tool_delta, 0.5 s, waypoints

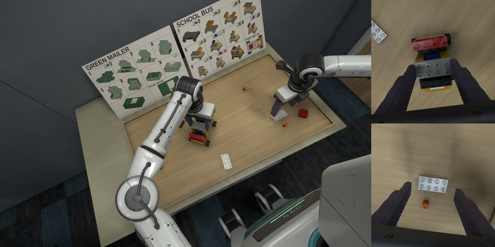R 279 738 365, 0 100 0, 90 0 45, 78. L -65 686 293, 0 100 -1, -93 0 36, 63. Base. Camera 811, -16 90 40, 98 17 0

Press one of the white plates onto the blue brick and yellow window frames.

R500500500 L501500506499499501490 B500500500
